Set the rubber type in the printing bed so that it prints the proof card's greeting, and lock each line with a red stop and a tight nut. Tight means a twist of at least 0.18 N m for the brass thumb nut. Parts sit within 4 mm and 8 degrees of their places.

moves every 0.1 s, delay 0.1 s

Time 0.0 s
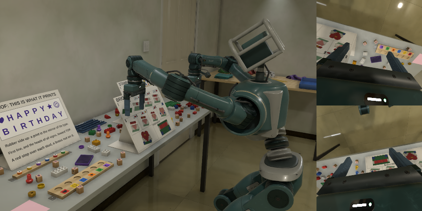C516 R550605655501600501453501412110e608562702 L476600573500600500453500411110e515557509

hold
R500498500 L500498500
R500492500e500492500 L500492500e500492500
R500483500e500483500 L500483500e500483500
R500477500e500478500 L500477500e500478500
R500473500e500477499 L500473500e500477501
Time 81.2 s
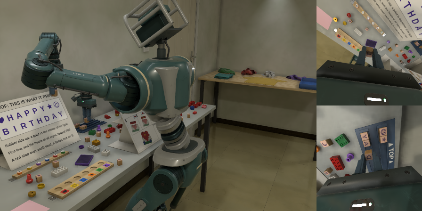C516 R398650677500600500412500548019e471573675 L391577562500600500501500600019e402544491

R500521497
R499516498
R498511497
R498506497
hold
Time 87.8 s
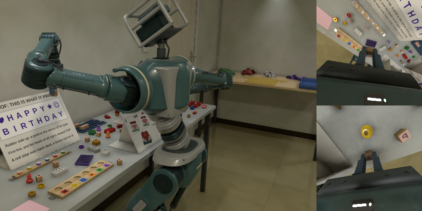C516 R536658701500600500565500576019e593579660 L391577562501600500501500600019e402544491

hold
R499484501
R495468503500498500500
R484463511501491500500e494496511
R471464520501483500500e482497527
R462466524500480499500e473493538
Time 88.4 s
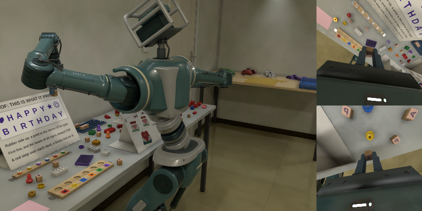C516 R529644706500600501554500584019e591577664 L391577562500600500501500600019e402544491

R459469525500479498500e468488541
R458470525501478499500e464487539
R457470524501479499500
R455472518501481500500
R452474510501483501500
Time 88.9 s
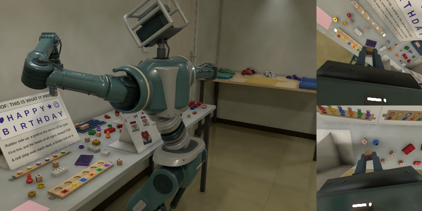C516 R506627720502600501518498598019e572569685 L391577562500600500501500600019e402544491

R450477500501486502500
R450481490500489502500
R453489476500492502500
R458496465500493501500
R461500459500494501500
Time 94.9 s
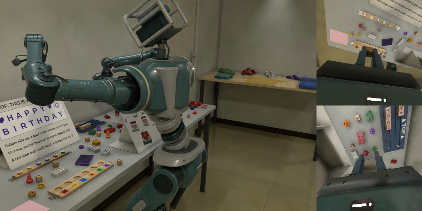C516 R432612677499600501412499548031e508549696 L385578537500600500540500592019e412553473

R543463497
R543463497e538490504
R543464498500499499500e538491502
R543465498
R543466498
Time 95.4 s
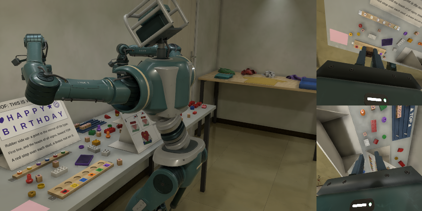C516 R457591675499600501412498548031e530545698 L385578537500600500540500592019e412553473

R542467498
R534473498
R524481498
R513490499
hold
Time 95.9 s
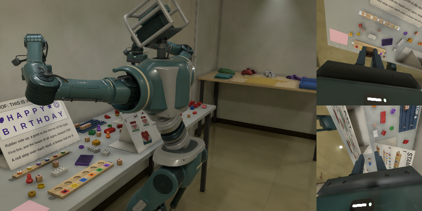C516 R473578674499600501412499548031e541547697 L385578537500600500540500592019e412553473

hold
hold
hold
B500500499
B499497495
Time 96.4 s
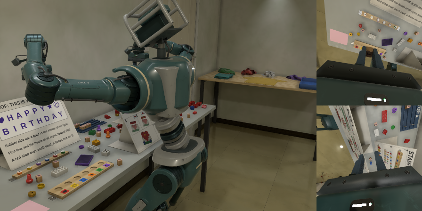C516 R473578674500600500412499548031e541547697 L385578537500600500540500592019e412553473

B498492487
B497485477
B496479467
B494475459
B493471453
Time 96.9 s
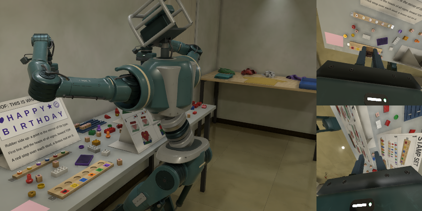C516 R493578685500600501418500558031e560547699 L390578559501600500551500586019e409553489

B492468448
L500499500500500501500 B492466445
B491465443
B491465443
B492467445
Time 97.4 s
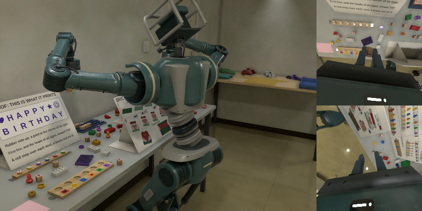C516 R532578699500600501432499574031e600547699 L405578598500600500568500574019e409552525

B493469448
B493472453
B494476460
B496480468
B497485477
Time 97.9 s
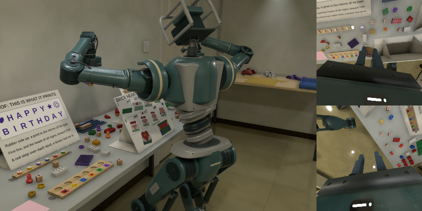C516 R561578703500600501444499583031e632547692 L420578622500600500578500563019e414552552

L499501500 B498491486
B500497493
B504496489
B509490477
B514482462
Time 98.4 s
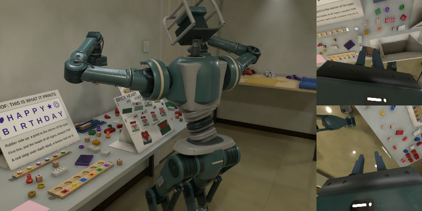C516 R569578705500600501448499586031e640547690 L424578632500600501581499559019e415553563

B518475448
B521470438
B522468432
B523467429
B524467429
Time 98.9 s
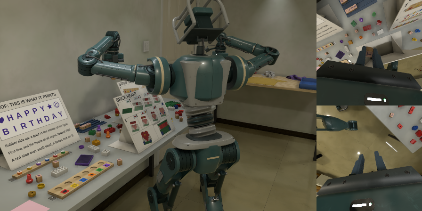C516 R604578714500600501470499595031e669547683 L446578676500600500592500538019e421553611

B523468432
B520471439
R500499499 B517476449
B513482461
B509489475
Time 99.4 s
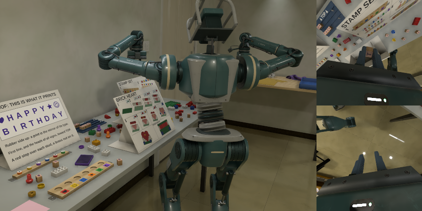C516 R638578715500600501492499600031e693547671 L475578713500600500599500517019e435552653

hold
hold
hold
hold
hold
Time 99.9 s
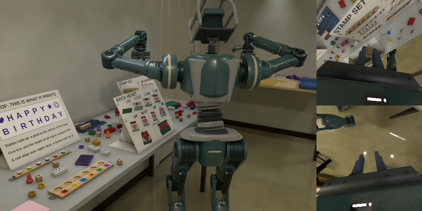C516 R638578715500600501492499600031e695547670 L476578714500600500599500516019e436553656

hold
hold
L493508489
L486517477
L480524468
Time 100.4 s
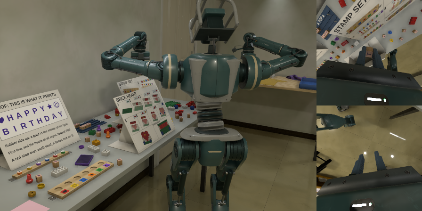C516 R639578715500600501492499600031e695547670 L472583708500600501599500516019e435556651

L476528463
L474530462
L472532463
L470533467499500500500
L468534471
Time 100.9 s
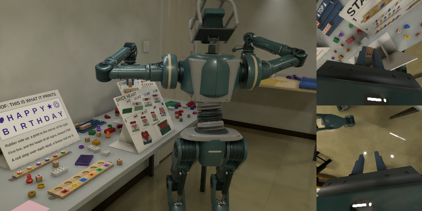C516 R638578715500600501492499600031e695547670 L458598691500600500599500516019e434567623

L466535475499501500500e511515459
L463535479500503500500e512514466
L461536485500509500500
L461536490500515501500
L459537495500519501500
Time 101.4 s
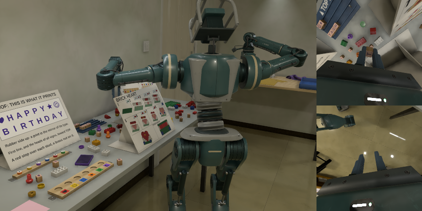C516 R638578715500600501492499600031e695546670 L437618682501600500600499503019e439572607

L458536499501520500500
L458535504501519500500e496499509
L458535508500519501500e493498517
L458534510500520501500e491496524
L459533510500519501500e491494527
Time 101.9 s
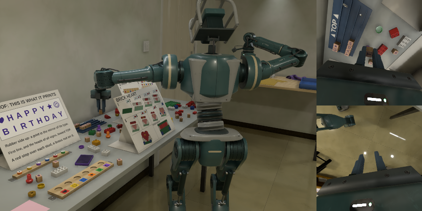C516 R639578715500600501492499600031e695547670 L412639685501600499593499464019e436570613

L467526509501515501500e493496524
L477517508501511500500
L488508505501506500500
L496503502
hold
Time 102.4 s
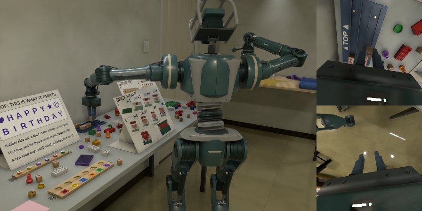C516 R639578715500600501492499600031e695547670 L404646687500600500588500452019e434568622

hold
L500509502
L499518502
L499520501
L499515500
L498509498
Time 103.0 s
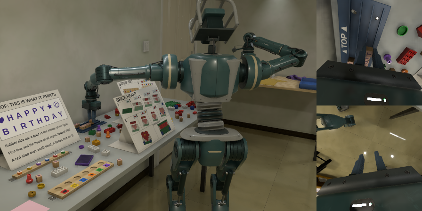C516 R638578715500600501492499600031e695547670 L403653688500600500588500452019e433568626

L498505497
hold
hold
hold
L500500500500500500512
hold
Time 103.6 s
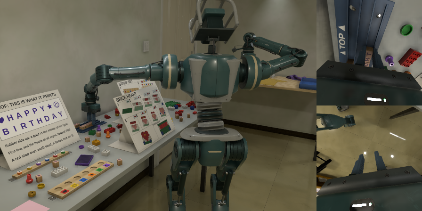C516 R639578715500600501492499600031e695547670 L403655687500600500588500452019e433568626

hold
hold
hold
hold
L501484499499500500500
L505469498498499500503
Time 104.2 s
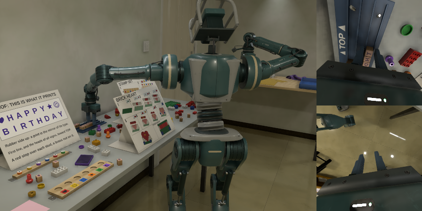C516 R638578715500600501492499600031e695547670 L403650687500600500588500452031e434568625

L519463492498497499500
L533463486497495499500
L540463483496493499500
L543464483495493498500e509506475
L545466484495493498500
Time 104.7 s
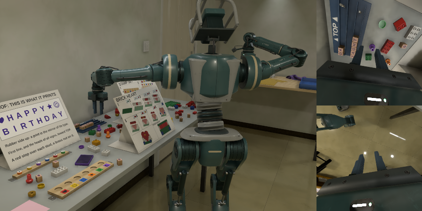C516 R639578715500600501492499600031e695547670 L422630679502600494592496461034e437569610

L545467488496494499500
L547471496497494499500
L548476506498494499500e498501504
L547484520499495500500e492501519
L545492533501497500500
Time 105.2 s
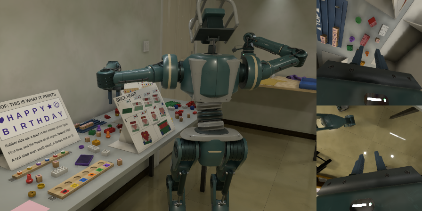C516 R638578715500600501492499600031e695546670 L446618681502600491596495471034e437570610

L543496539501498500500
L542498540501498500500
L541498540502498501500
L541498540502497501500
L540499541
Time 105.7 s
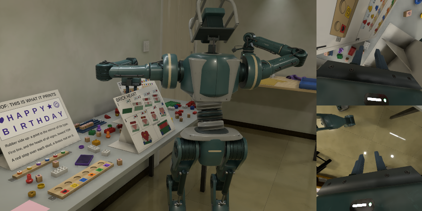C516 R638578715500600501492499600031e695546670 L470616702501600493597498475034e433563637

L540500541502498500500
L541504538
L543508535502499500500
L545513531
L547517527
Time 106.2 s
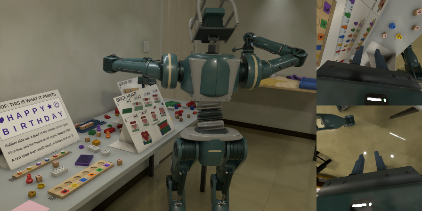C516 R638578715500600501492499600031e695546670 L491620719501600495597498477034e439560667

L548518525501499501500e525500549
L548518525e529499547
L547518524502499500500
L548519524
L548519523501499500500
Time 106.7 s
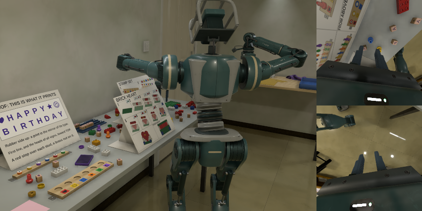C516 R638578715500600501492499600031e695547670 L521631732500600496598499479034e457562691

L548519523501499500500
L548519522502498500500
L549520521502498500500
L549520520502498500500
L547520518502497500500
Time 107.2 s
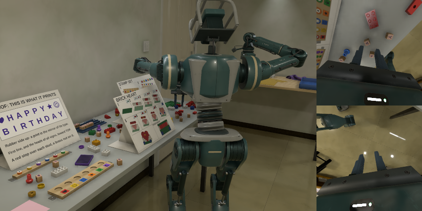C516 R638578715500600501492499600031e695547670 L545641742499600498598500482034e481569707

L538517514502496500500
L527512509
L513506505501498499500
hold
hold
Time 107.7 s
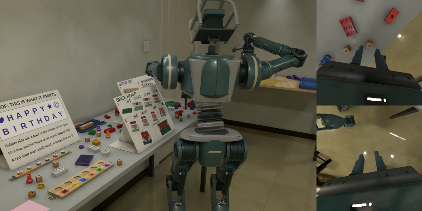C516 R639578715500600501492499600031e695547670 L558646745500600499599500487034e494573711

L500500500
Le502495501
Le502489501
Le504485502
Le504485502
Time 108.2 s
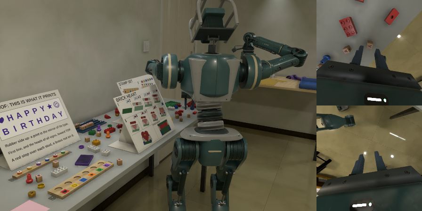C516 R638578715500600501492499600031e695546670 L558646745500600499599500487034e495569711

hold
hold
hold
hold
L501513499500501500500
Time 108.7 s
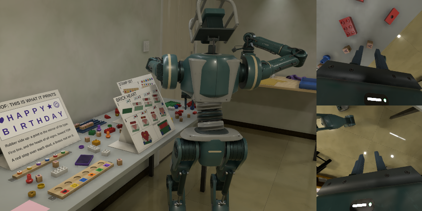C516 R639578715500600501492499600031e695547670 L558647746500600500599500487034e495567711

L501526497
L501527497
L500520499
L500510499
L500503500
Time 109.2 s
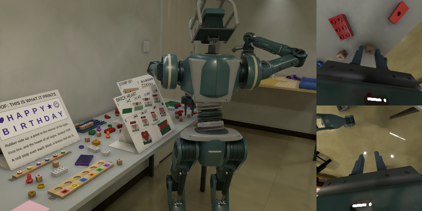C516 R638578715500600501492499600031e695547670 L558657745500600499599500486034e497573711

hold
L500500500500500500476
hold
hold
hold
hold
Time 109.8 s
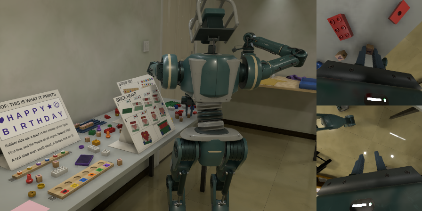C516 R639578715500600501492499600031e695547670 L558657745500600499599500486019e497573711

hold
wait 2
L499484500
L495468498501499500500
L481463491500495499500
L465468485499491498500
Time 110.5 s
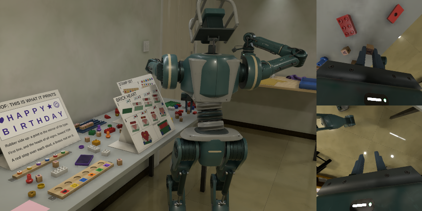C516 R639578715500600501492499600031e695547670 L555646743501600500599499489019e491567710

L454474481499486498500
L450479479499481499500
L449482478499479500500e452485471
L449483477500479500500e455485467
L449483477500479500500e456488462
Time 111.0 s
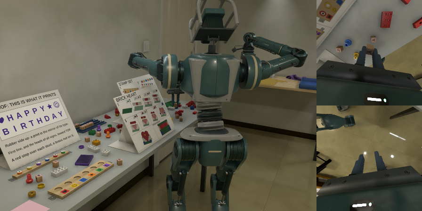C516 R639578715500600501492499600031e695546670 L525633732503600501597497526019e463558697

L449483477499478500500e460491459
L448483476499478500500
L448484476499478501500
L449485475499477501500
L450487474499476500500
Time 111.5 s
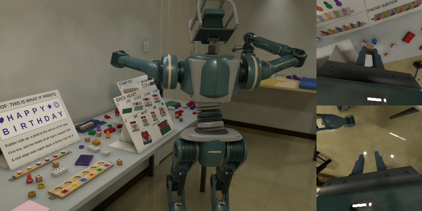C516 R638578715500600501492499600031e695547670 L500625721503600502581497559019e442555672

L452491469499476500500
L453495465498475501500
L456500461497475501500
L458504459497475500500
L459505457497475500500
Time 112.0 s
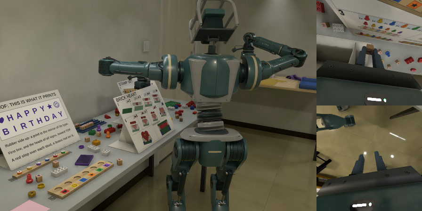C516 R638578715500600501492499600031e695547670 L473623701503600500542499591019e433564640

L459505457497475500500
L458506459497475500500
L456508464497476500500e513518450
L450511475498476500500e512515465
L446514486499475500500e509510478
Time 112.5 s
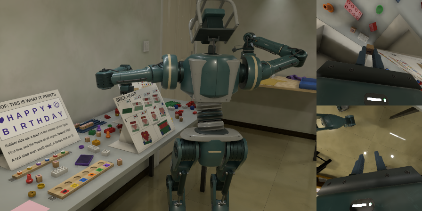C516 R639578715500600501492499600031e695547670 L451627685504600498501502600019e437574611

L444515493499474500500e504504491
L444516497500473501500
L443517499500473502500
L443516500500473502500e496498510
L443516500500473502500e495499514
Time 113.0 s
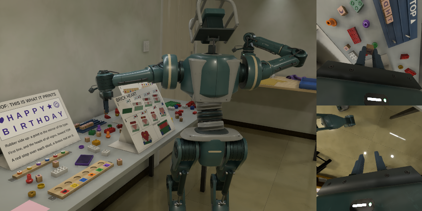C516 R639578715500600501492499600031e695547670 L417636684505600500449502586019e437574611

L443516500500472502500e493496520
L443516500500472503500e492491524
L445516501500473503500e492489530
L454514501499477503500e493488531
L466510502499482503500e495487528
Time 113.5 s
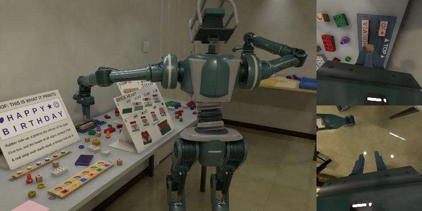C516 R638578715500600501492499600031e695546670 L392644685502600501417501555019e434569625

L482506501499490503500
hold
L499500500
hold
L499502500
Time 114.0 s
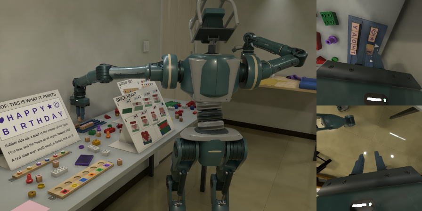C516 R638578715500600501492499600031e695546670 L387645685499600500412499548019e433568629

L498510500
L497518500
L498519500
L499515499
L499509497
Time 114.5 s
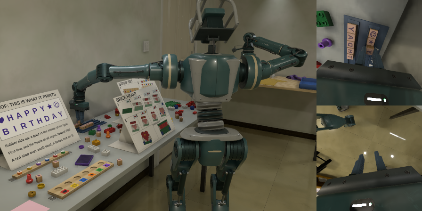C516 R638578715500600501492499600031e695546670 L386653685500600500412500548019e433567634

L498505496
hold
hold
hold
L499501499499500500512
hold
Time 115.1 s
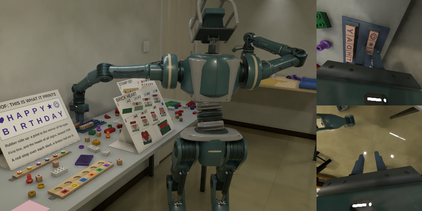C516 R639578715500600501492499600031e695546670 L386654684500600500412500548021e433567635

L500500500
hold
hold
hold
L501485500501502500500
L505470499501506500503
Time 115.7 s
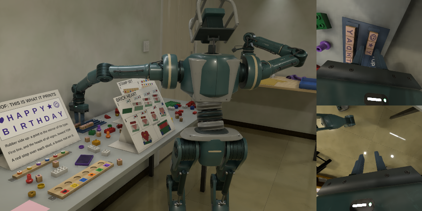C516 R638578715500600501492499600031e695546670 L386652684500600500413500549031e433567633

L521471495500516500500
L538479492500527500500
L549488489500533500500
L554496488500534500500
L556500488499533499500
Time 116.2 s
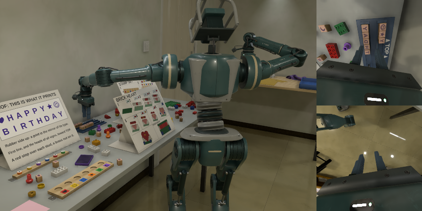C516 R638578715500600501492499600031e695546670 L403642680499600501440499580034e437571611

L557501488499533499500
L557501488500533499500e512501475
L557500488500533499500e512502478
L557500488499534499500e511499479
L555502488499533499500e509497484
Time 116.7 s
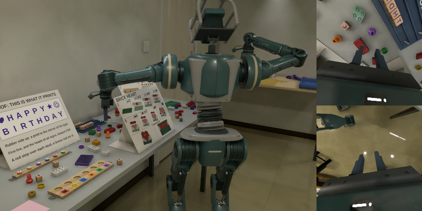C516 R638578715500600501492499600031e695546670 L433642672499600501497499600034e443571598

L545508490500529499500
L532512493500523499500
L516509497500512499500
L505503499500504499500
hold
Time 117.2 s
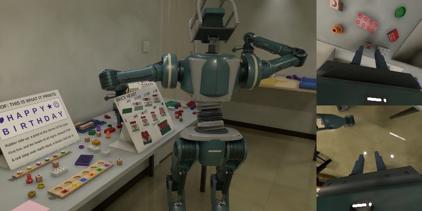C516 R638578715500600501492499600031e695546670 L450646668499600501536500593034e444569595

L500500500
hold
hold
L502514499
L504527497500501500500
L503527498
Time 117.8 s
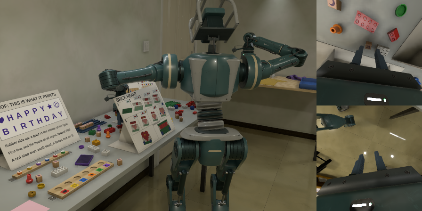C516 R639578715500600501492499600031e695546670 L451652667500600501537499593034e443569597

L501519499e496502507
L501510500e499505503
L500503500e500502500
hold
L500500500500500500476
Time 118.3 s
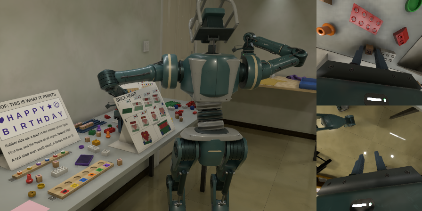C516 R638578715500600501492499600031e695546670 L451657667500600501537499593034e442569599

hold
hold
hold
hold
hold
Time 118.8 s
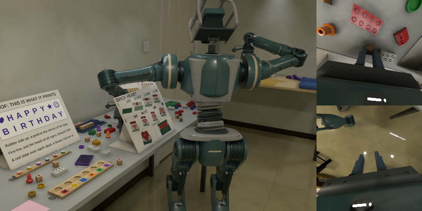C516 R638578715500600501492499600031e695546670 L451657667500600501537499593019e442569599

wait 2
L500483500500499500500
L497468502499495500500
L484465508499481500500e503503496
L470472515500467500500e499509504
L458484521500460500500e492508515
